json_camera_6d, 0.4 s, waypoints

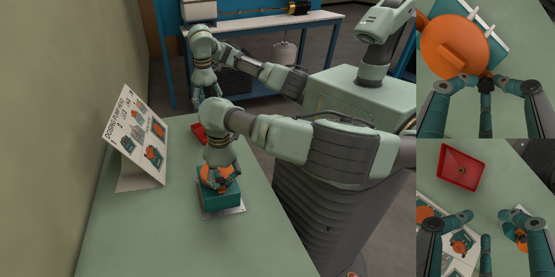R -8 -136 895, 7 80 60, 35 54 -76, 46, tips 0 -31 147, 27 15 147, -27 16 147. L 39 128 698, 7 80 60, 99 1 -13, 24, tips 0 21 146, 18 -10 146, -17 -10 145. Base. Camera 669, -7 -79 -60
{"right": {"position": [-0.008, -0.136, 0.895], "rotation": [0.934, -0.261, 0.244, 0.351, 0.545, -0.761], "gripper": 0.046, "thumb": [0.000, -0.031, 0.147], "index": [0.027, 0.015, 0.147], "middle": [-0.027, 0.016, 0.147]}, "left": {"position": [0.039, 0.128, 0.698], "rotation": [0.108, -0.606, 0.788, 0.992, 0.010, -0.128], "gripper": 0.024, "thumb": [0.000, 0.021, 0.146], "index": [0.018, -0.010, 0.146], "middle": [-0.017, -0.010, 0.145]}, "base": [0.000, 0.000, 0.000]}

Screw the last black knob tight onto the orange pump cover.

{"right": {"position": [-0.008, -0.137, 0.895], "rotation": [0.934, -0.261, 0.244, 0.351, 0.545, -0.761], "gripper": 0.046, "thumb": [0.000, -0.030, 0.146], "index": [0.027, 0.015, 0.147], "middle": [-0.027, 0.015, 0.147]}, "left": {"position": [0.039, 0.128, 0.698], "rotation": [0.108, -0.606, 0.788, 0.992, 0.010, -0.129], "gripper": 0.031, "thumb": [0.000, 0.025, 0.146], "index": [0.021, -0.012, 0.146], "middle": [-0.019, -0.011, 0.145]}, "base": [0.000, 0.000, 0.000]}
